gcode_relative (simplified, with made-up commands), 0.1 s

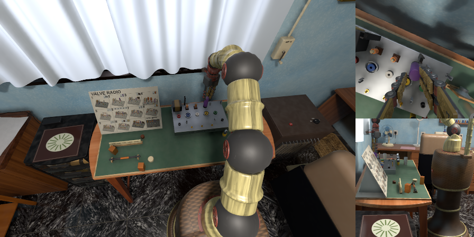R 721 -193 176, 0 1 -100, 34 -94 0, 36. Base. Camera 50 173 959, 56 -13 -82, -23 -97 0

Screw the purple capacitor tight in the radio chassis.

G91 G1 X0.3 Y-0.1 Z-0.6 A0.0 B0.0 C1.0 S35.7
